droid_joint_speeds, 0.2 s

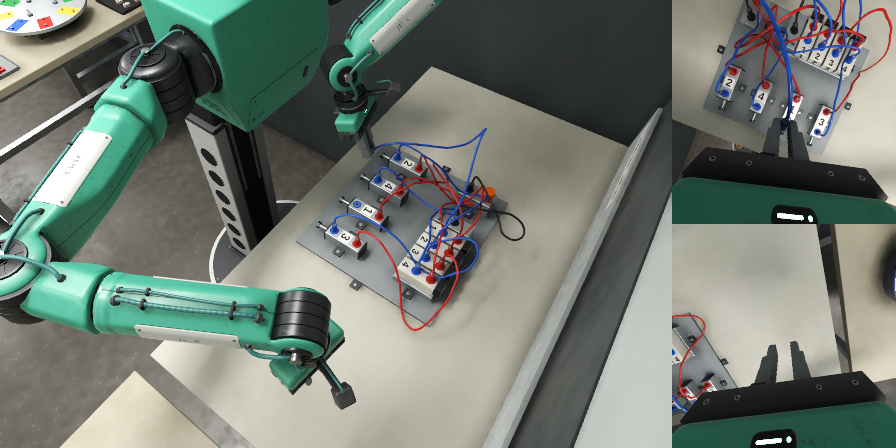R joints 90 69 -93 100 89 -86 38, 566 -441 213, 1 1 -100, -12 -99 -1, 20. L joints 120 7 -115 135 85 -69 139, 359 21 229, 30 9 -95, 24 -97 -1, 12. Torso joints 735. Base. Camera 731 -589 956, -35 45 -82, 80 60 -1

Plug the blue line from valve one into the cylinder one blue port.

[0.00, -0.01, 0.00, 0.00, 0.00, -0.01, 0.01, 0.82, -0.36, -1.11, -0.47, -0.02, -1.07, -0.75, 1.48, 1.00, -0.001, 0.000, 0.000, 0.00]
